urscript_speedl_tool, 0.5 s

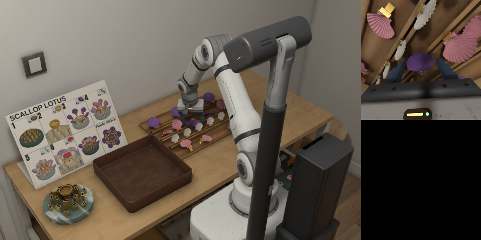R 54 1168 1587, 11 98 15, -99 9 15, 75. Base. Camera 1205, 0 59 81, 100 0 0

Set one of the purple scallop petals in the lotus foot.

speedl(in_tool([0.000, 0.000, -0.001, 0.00, 0.00, 0.00]), a=5)
rq_move(134)
set_base([0.000, 0.000, 0.000])
